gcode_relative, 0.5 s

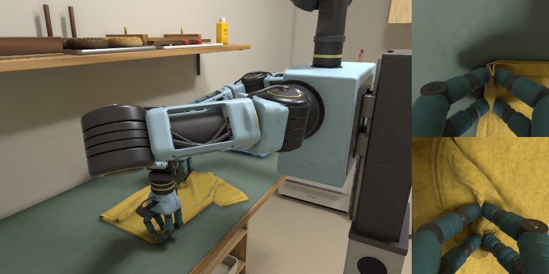R 514 -34 831, 1 0 -100, -100 -2 0, 0, tips 18 -7 132, 19 8 133, -19 9 132, -19 -7 133. L 359 229 815, 0 0 -100, 100 1 0, 0, tips 18 18 130, 19 3 128, -19 3 128, -19 19 129. Base. Camera -106 747 1315, 52 -80 -32, -84 -54 -1

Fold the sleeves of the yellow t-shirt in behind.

T1 G91 G1 X-15.7 Y-5.7 Z0.8 A0.1 B0.4 C0.0 S0.0
T2 G91 G1 X0.0 Y-0.3 Z-0.1
